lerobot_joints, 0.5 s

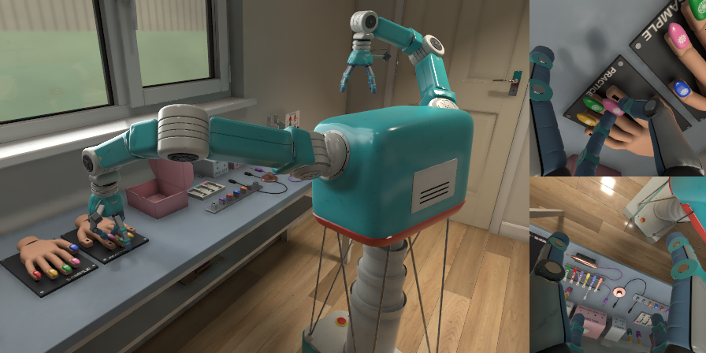R joints 126 68 -68 109 133 -106 -12, 328 -186 372, 0 0 -100, 0 100 0, 126, tips 0 -73 123, 72 0 123, 0 72 123, -72 0 123. L joints 57 112 -79 85 114 -59 -88, 351 694 64, 13 5 -99, -32 95 1, 8, tips 0 10 123, 84 0 116, 0 -11 123, -82 0 118. Torso joints 300. Base. Camera -557 834 560, 76 -53 -37, -57 -82 0
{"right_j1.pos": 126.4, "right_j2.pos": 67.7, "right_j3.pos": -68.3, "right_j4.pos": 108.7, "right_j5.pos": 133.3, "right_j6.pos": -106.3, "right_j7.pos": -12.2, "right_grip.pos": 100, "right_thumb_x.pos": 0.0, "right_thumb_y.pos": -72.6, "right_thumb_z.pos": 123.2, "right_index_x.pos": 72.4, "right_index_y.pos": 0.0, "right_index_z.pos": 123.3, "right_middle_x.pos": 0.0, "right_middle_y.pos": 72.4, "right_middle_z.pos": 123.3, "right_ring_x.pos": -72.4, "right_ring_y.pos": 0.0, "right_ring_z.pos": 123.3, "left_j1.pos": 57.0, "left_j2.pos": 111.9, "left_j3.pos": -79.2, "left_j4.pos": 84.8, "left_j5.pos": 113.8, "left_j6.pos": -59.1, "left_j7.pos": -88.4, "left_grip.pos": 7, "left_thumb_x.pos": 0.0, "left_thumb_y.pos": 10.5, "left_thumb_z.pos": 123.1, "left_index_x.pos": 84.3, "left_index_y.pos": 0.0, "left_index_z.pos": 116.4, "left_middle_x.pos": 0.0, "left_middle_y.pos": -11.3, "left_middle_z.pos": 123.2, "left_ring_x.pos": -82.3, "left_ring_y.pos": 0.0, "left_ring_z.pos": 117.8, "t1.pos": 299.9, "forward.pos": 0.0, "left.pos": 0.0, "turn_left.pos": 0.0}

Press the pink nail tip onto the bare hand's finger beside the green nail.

{"right_j1.pos": 126.4, "right_j2.pos": 67.8, "right_j3.pos": -68.3, "right_j4.pos": 108.7, "right_j5.pos": 133.3, "right_j6.pos": -106.3, "right_j7.pos": -12.2, "right_grip.pos": 100, "right_thumb_x.pos": 0.0, "right_thumb_y.pos": -72.5, "right_thumb_z.pos": 123.2, "right_index_x.pos": 72.3, "right_index_y.pos": 0.0, "right_index_z.pos": 123.3, "right_middle_x.pos": 0.0, "right_middle_y.pos": 72.3, "right_middle_z.pos": 123.3, "right_ring_x.pos": -72.3, "right_ring_y.pos": 0.0, "right_ring_z.pos": 123.3, "left_j1.pos": 55.9, "left_j2.pos": 111.0, "left_j3.pos": -80.0, "left_j4.pos": 84.9, "left_j5.pos": 113.8, "left_j6.pos": -56.8, "left_j7.pos": -88.3, "left_grip.pos": 0, "left_thumb_x.pos": 0.0, "left_thumb_y.pos": 5.4, "left_thumb_z.pos": 120.3, "left_index_x.pos": 84.8, "left_index_y.pos": 0.0, "left_index_z.pos": 116.2, "left_middle_x.pos": 0.0, "left_middle_y.pos": -4.2, "left_middle_z.pos": 119.3, "left_ring_x.pos": -82.3, "left_ring_y.pos": 0.0, "left_ring_z.pos": 117.7, "t1.pos": 299.9, "forward.pos": 0.0, "left.pos": 0.0, "turn_left.pos": 0.0}
